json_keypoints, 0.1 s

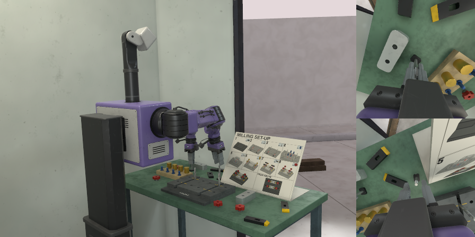R 635 21 103, 20 -3 -98, -17 -99 0, 32. L 659 266 57, 0 0 -100, -94 -34 0, 11. Base. Camera -788 -1186 613, 67 73 -13, 73 -68 -4
{"right": {"points": [610.0, 24.8, 220.8, 639.0, 46.4, 103.5, 630.2, -4.9, 103.4]}, "left": {"points": [659.3, 265.4, 177.1, 644.4, 260.5, 57.1, 673.9, 271.3, 57.1]}, "base": [0.0, 0.0, 0.000]}

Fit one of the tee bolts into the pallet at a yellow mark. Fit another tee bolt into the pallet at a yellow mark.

{"left": {"points": [659.6, 265.4, 176.8, 650.0, 262.4, 56.8, 668.8, 269.2, 56.8]}}
